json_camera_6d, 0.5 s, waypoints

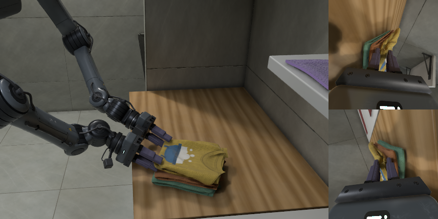R -24 170 1030, 89 46 0, -40 77 49, 22. L 6 113 1145, 84 52 -15, 40 -77 -49, 22. Base. Camera 1484, 0 -89 -45
{"right": {"position": [-0.024, 0.170, 1.030], "rotation": [-0.223, 0.437, -0.871, -0.399, 0.775, 0.490], "gripper": 0.022}, "left": {"position": [0.006, 0.113, 1.145], "rotation": [0.369, -0.353, 0.860, 0.400, -0.775, -0.490], "gripper": 0.022}, "base": [0.000, 0.000, 0.000]}

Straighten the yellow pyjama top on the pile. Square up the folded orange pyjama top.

{"right": {"position": [-0.062, 0.159, 1.034], "rotation": [-0.224, 0.436, -0.871, -0.398, 0.775, 0.491], "gripper": 0.022}, "left": {"position": [-0.030, 0.102, 1.149], "rotation": [0.370, -0.353, 0.859, 0.396, -0.777, -0.490], "gripper": 0.022}, "base": [0.000, 0.000, 0.000]}
